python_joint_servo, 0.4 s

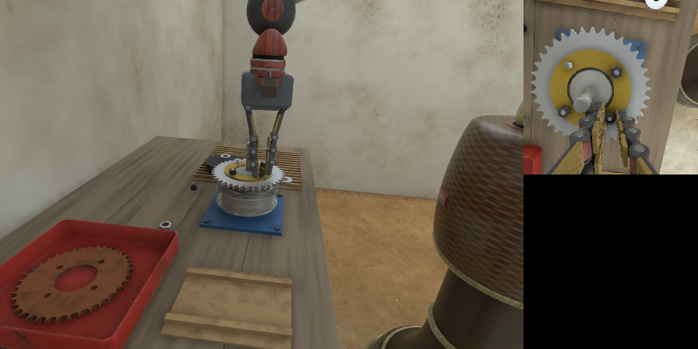R joints -19 26 33 81 0 40 88, 609 198 129, -1 0 -100, -93 -36 1, 14. Torso joints 290. Camera 465 744 356, 23 -89 -40, -96 -28 6
arm.servo_j([-0.327, 0.460, 0.569, 1.420, 0.005, 0.694, 1.528])
arm.gripper.move(0.014)
torso.move(0.290)

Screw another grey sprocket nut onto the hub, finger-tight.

arm.servo_j([-0.328, 0.456, 0.573, 1.426, 0.003, 0.684, 1.521])
arm.gripper.move(0.028)
